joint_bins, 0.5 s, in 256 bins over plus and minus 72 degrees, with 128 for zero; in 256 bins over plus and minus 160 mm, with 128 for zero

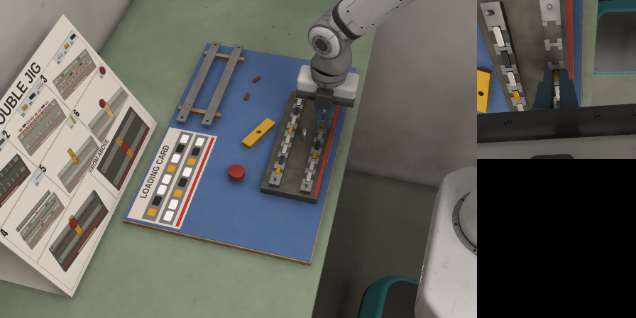R joints 18 14 131 0 35 68, 421 -121 55, 1 0 -100, -100 -7 -1, 7. Torso joints 429. Camera 269 738 991, 23 -59 -77, -94 -33 -3

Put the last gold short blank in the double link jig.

128 129 128 128 127 128 41 128
